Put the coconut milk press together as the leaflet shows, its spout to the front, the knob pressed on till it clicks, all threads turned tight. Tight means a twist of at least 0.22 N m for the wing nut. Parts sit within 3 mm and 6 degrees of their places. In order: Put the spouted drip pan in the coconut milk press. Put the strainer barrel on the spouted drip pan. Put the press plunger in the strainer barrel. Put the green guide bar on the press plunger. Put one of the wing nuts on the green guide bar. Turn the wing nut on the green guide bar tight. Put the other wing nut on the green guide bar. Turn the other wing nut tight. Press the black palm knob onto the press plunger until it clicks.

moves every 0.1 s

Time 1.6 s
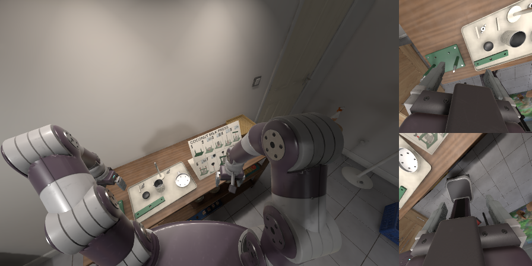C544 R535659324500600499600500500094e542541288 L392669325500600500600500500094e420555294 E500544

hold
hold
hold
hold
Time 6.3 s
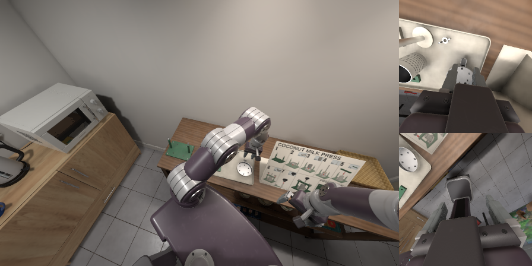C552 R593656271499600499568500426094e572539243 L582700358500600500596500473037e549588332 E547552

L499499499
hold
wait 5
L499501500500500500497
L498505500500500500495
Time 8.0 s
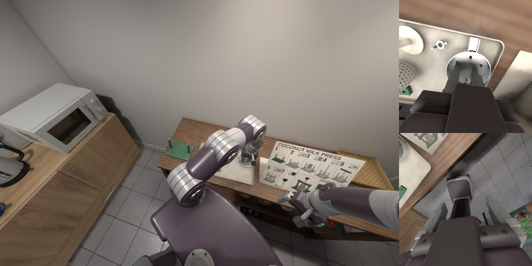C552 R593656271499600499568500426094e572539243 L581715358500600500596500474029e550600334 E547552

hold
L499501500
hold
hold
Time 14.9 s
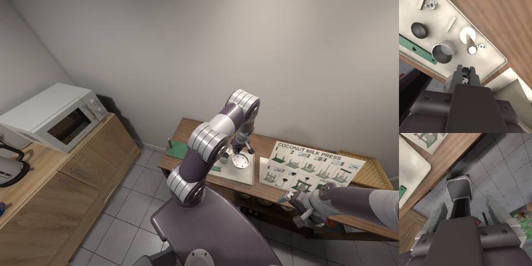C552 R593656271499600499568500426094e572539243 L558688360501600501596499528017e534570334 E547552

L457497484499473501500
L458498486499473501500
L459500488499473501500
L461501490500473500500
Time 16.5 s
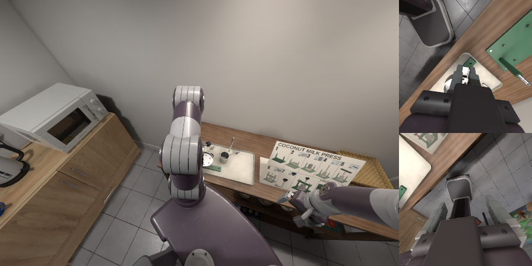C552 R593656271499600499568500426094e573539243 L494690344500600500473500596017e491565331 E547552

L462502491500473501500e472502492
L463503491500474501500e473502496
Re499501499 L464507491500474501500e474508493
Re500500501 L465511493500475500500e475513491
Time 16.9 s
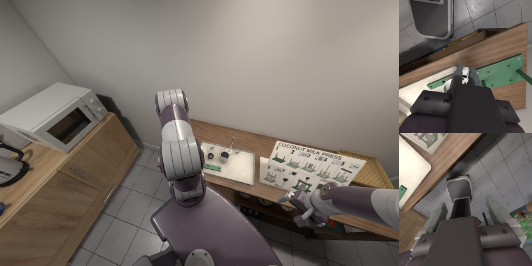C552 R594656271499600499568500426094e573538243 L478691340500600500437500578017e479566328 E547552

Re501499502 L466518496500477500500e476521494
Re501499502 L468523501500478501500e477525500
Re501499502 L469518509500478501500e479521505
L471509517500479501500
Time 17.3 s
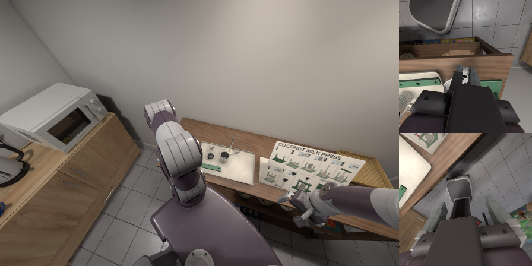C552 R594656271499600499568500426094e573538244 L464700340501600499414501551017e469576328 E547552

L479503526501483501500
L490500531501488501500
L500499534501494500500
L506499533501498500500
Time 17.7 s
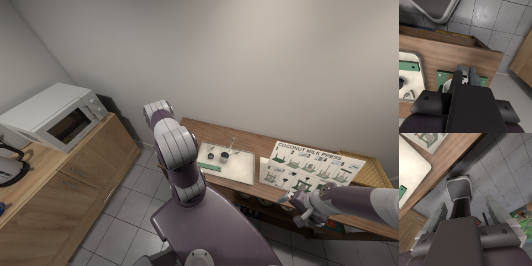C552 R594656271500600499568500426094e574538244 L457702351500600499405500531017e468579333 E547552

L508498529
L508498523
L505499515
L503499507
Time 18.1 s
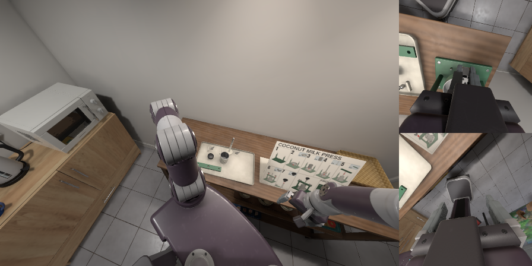C552 R594656271499600499568500426094e573538243 L460702363500600499405500530017e471581338 E547552

hold
hold
hold
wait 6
L501499499
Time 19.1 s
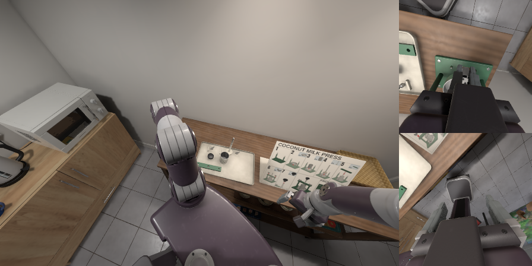C552 R594656271499600499568500426094e573538244 L460702364500600500405500530017e471581338 E547552

hold
hold
L500500499
L500503498
L501507498501499500500
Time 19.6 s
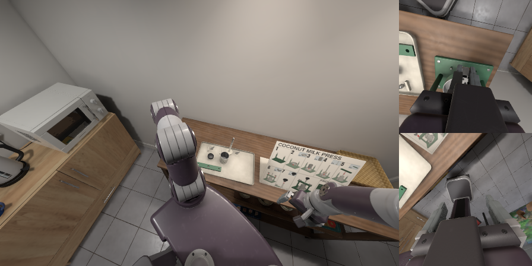C552 R594656271499600499568500426094e573538244 L460704364500600500405500530017e471582338 E547552

L501511498
L501511499
L501510499501500501500
L500509499
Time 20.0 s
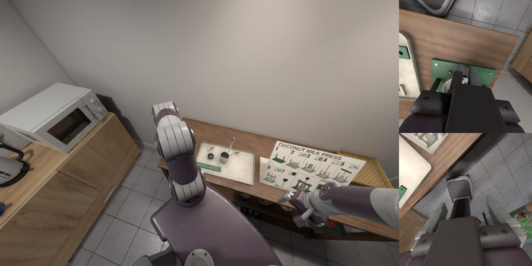C552 R594656271500600499568500426094e573538244 L460709364499600500404499529017e470586340 E547552

L500507498
L500504499
L500502499
hold
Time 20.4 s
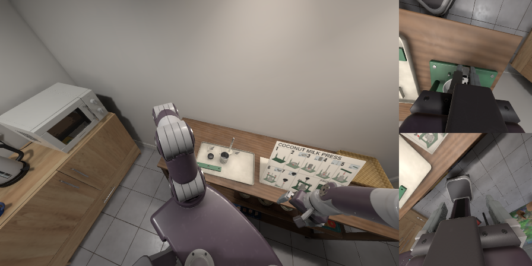C552 R594656271499600499568500426094e573538244 L460711364499600501404499529017e470589341 E547552

hold
L500499499500500500515
hold
hold
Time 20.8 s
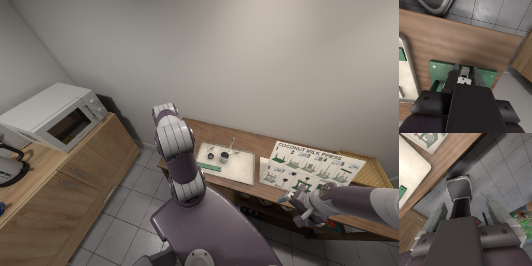C552 R594656271500600499568500426094e573538244 L460711364500600501404499529032e470589341 E547552

hold
hold
hold
L501496499
L501491498
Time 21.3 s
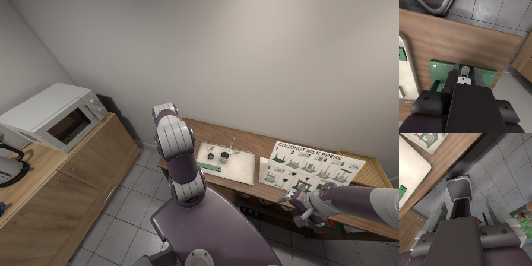C552 R594656271500600499568500426094e573538244 L460710364499600501404499529032e470588341 E547552

L502481498500501500500
L506473497500503500505
L519469495500507500500
L533470492500512500508
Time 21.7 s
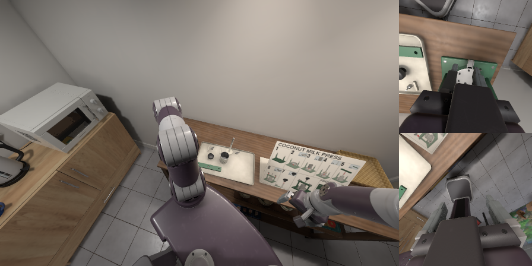C552 R594656271500600499568499426094e574538244 L464701363499600501406499534037e474579337 E547552

L548478489499518500500
L558488487499521499507
L563493488499523499500
L565494490499523499508
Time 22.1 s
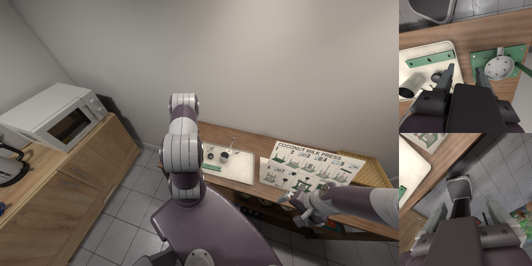C552 R593656271500600499568499426094e573538244 L487694359499600501420498560052e489572334 E547552

L565494492499523499500
L565495495499523498508
L565495498499522498500
L565495500499521498506
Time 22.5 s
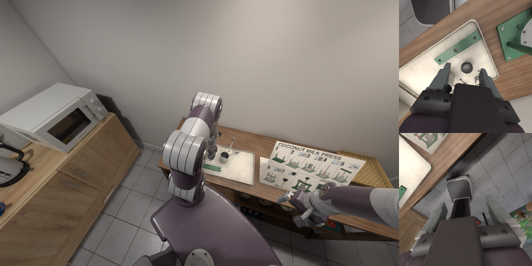C552 R593656271500600499568500426094e573538244 L518692357498600500448499585074e506571331 E547552

L561495502500520498500
L555495503500518498503
L543496503499514499500
L531497503499510499500
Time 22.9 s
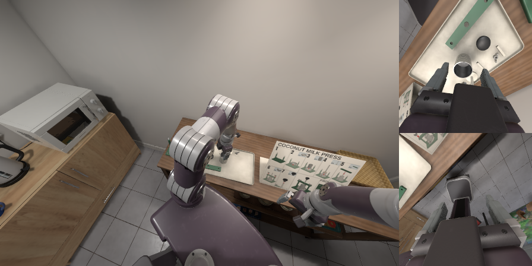C552 R593656271500600499568500426094e573538244 L537690359499600500468499595077e519573330 E547552

L519498502500506498500
L510498500500503498500
hold
hold
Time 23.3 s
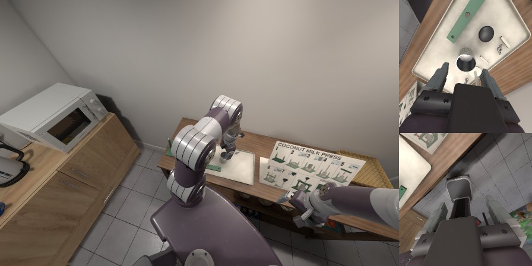C552 R593656271499600499568500426094e573538244 L543690359500600500473500596077e522573330 E547552

hold
L500500500
hold
hold
hold
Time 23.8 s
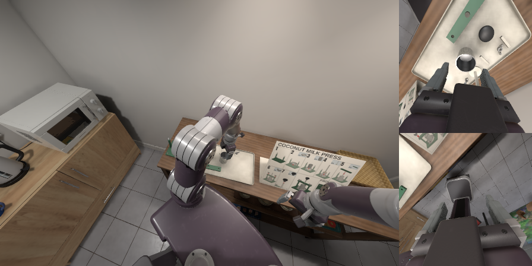C552 R593656271499600499568500426094e573538244 L543690359500600500473500596077e522574330 E547552

L499501499
L499505499500501500497
L499511500
L500517501501500500500
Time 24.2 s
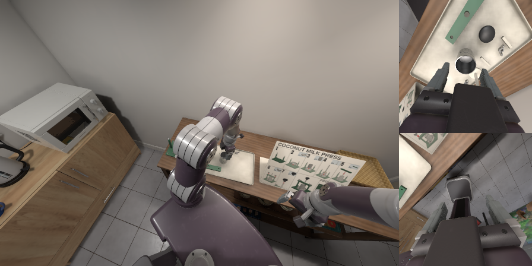C552 R593656271499600499568500426094e573538244 L543694360500600500474500597074e522576331 E547552

L499522500
Re501500500 L499523499e504521504
L499519499
L500514499
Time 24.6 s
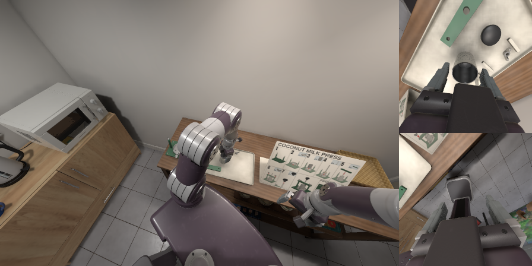C552 R593656271499600499568500426094e573538244 L543703360500600500474500596074e524584333 E547552

L500508499
L500504499
hold
hold
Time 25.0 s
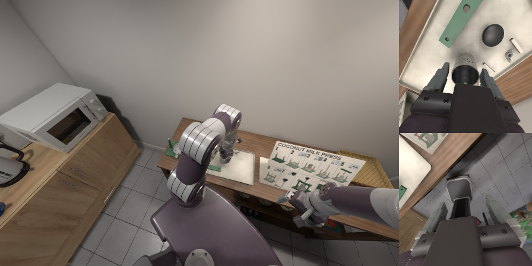C552 R593656271499600499568500426094e573538244 L543705360500600500474500596074e525586334 E547552

L499499499500500500460
L499499499500500500460
L500499500500500500460
L500499500500500500490
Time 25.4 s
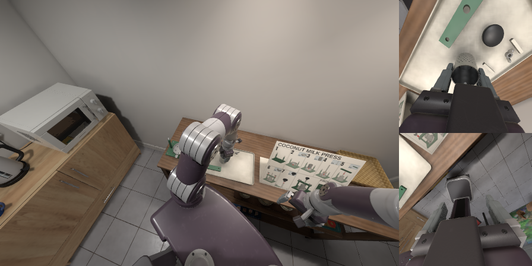C552 R593656271499600499568500426094e573538244 L543705360500600500474500596058e525586334 E547552

L500499499500500500490
L499499499500500500490
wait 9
L499496499
L499491499
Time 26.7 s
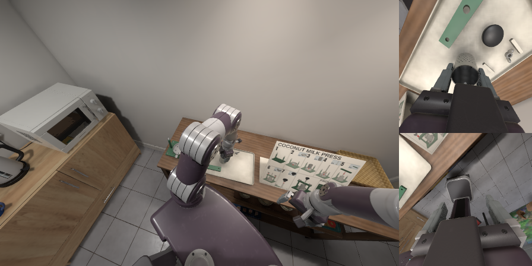C552 R593656271499600499568500426094e573538244 L543705360500600500474500596058e524586334 E547552

L497481502
L494474505
L484470513
L473472522
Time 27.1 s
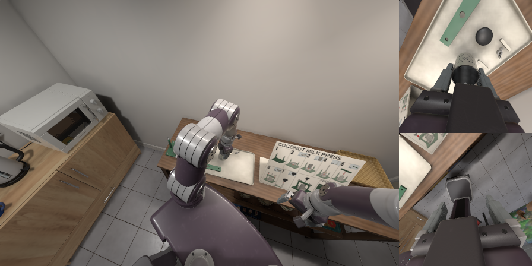C552 R593656271499600499568500426094e573538244 L539695363500600500474500596058e520578333 E547552

L462478531
L456485538
L453489540
L451489540
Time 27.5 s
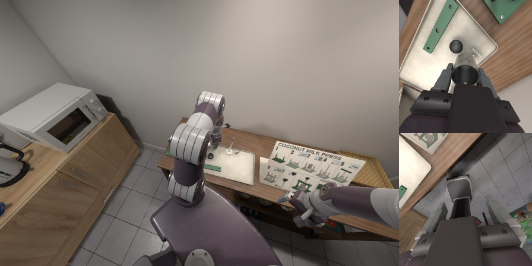C552 R593656271499600499568500426094e573538244 L525689376501600499474501596058e508575339 E547552

L450489538
L448491535
L445493526
L442495515
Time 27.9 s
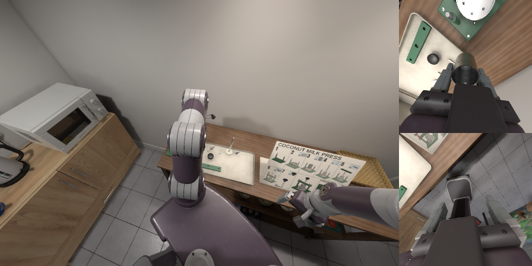C552 R593656271499600499568500426094e573538243 L500685392500600499474501596058e496577346 E547552

L441499500501501501500
L442502487501502501500
L449504476500502500500
L457506471500502500500
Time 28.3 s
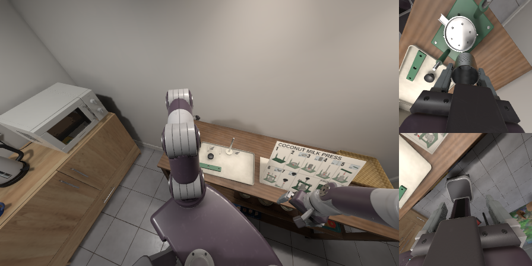C552 R594656271499600499568500426094e573538243 L476686389501600500476500597058e482576344 E547552

L467505474
L477504479500501501500
L487502487
L494500493
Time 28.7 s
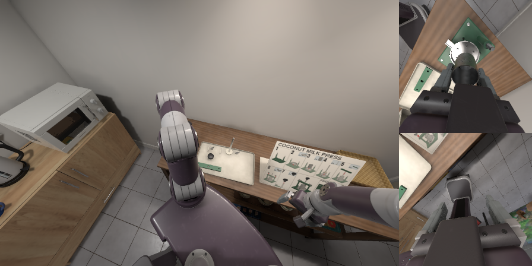C552 R594656271499600499568500426094e573538244 L465689381500600501477499597058e476575341 E547552

hold
L499498498
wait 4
L501498499
hold
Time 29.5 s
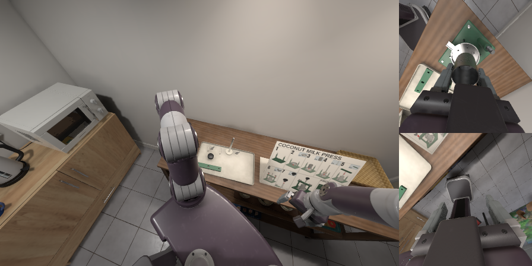C552 R594656271499600499568500426094e573538244 L465689380500600500477500597058e476575341 E547552

hold
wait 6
L501501498
L501505498
L501511499
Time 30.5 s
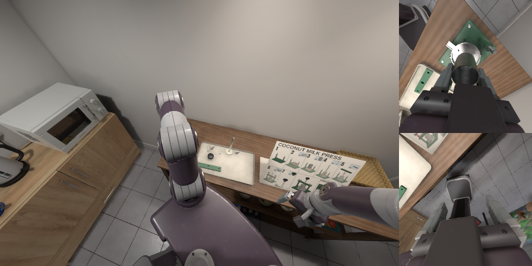C552 R594656271499600499568500426094e573538244 L465690380500600500477500597058e476576341 E547552

Re501500500 L501516499e499516504
L501519498
L501517498
L500513498
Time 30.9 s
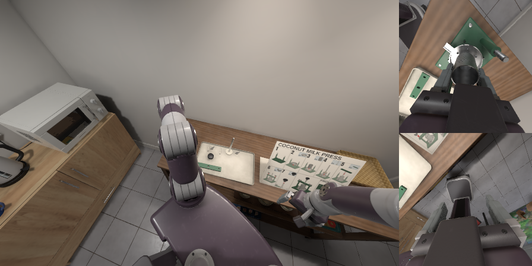C552 R594656271500600499568500426094e573538244 L465698380500600500477500597058e475583343 E547552

L500508498
L500504499
L500502499
hold
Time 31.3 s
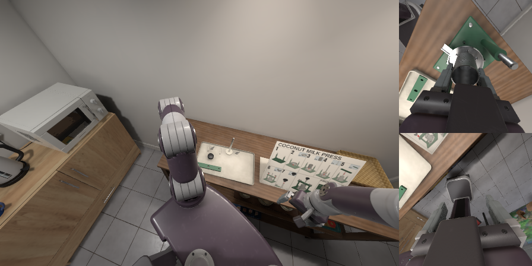C552 R594656271499600499568500426094e573538244 L465702380500600500477500597058e475585345 E547552

hold
L500500499500500500515
hold
hold
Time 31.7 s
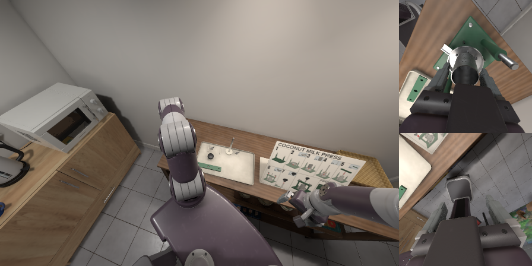C552 R593656271499600499568500426094e573538244 L465702380500600500477500597072e475585345 E547552

hold
hold
hold
L500495499
L500490499
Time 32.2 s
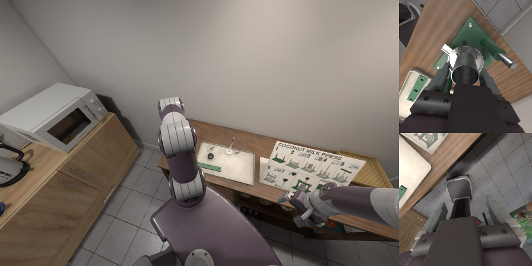C552 R594656271499600499568500426094e573538244 L465701380500600500477500597073e475585345 E547552

L501480498
L504470497500500500497
L513460494500499500500
L523454491499498500495
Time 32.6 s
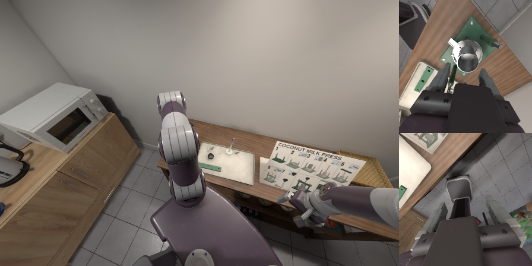C552 R594656271500600499568499426094e574538244 L469687378500600501476499597065e478575340 E547552

L535455488499498500500
L545460487499498500495
L553467488499498499500
L558473490499498499495
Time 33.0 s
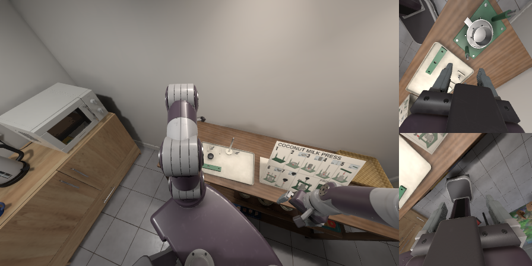C552 R593656271500600499568500426094e573538244 L489671374499600501473499596055e489561330 E547552

L562481494
L564488498499500499496
L565494501
L566497502499500499495
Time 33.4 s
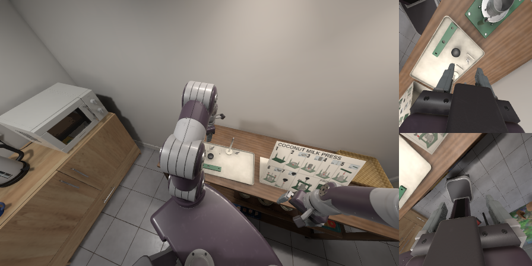C552 R593656271500600499568500426094e573538244 L516667374499600500473499596046e501559328 E547552

L566499503
L565499503500501498496
L562499503
L556499502
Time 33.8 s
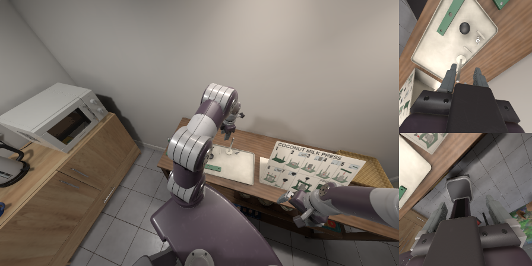C552 R593656271500600499568500426094e573538244 L540666375499600500473500596042e515563330 E547552

L544499501
L532500501
L519499501
L509499500
